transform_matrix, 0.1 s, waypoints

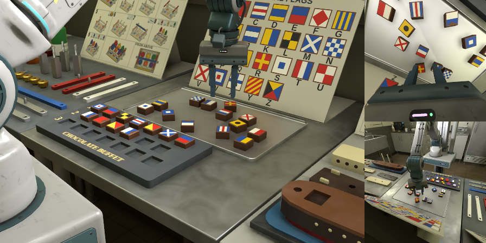R 676 135 60, 0 -1 -100, -64 77 0, 38. Camera -62 -542 423, 61 68 -41, 74 -67 -2
matrix: -0.765 -0.643 -0.002 0.676 -0.643 0.765 -0.005 0.135 0.005 -0.003 -1.000 0.060; gripper: 0.038

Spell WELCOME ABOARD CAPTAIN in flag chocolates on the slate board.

matrix: -0.734 -0.679 0.010 0.702 -0.679 0.734 -0.005 0.133 -0.004 -0.010 -1.000 0.048
